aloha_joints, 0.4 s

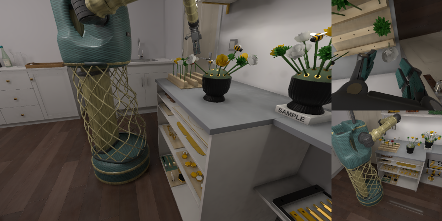R joints 106 -1 71 92 94 71 -88, 675 279 1091, 20 0 -98, 1 100 0, 62. Torso joints 787. Base. Camera 733 -1091 1146, -22 89 -40, 97 23 -1
[1.847, -0.022, 1.240, 1.597, 1.641, 1.242, -1.539, 0.56, 0.787, 0.000, 0.000, 0.000]

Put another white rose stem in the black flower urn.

[1.801, -0.037, 1.197, 1.589, 1.595, 1.201, -1.518, 0.56, 0.787, 0.000, 0.000, -0.001]
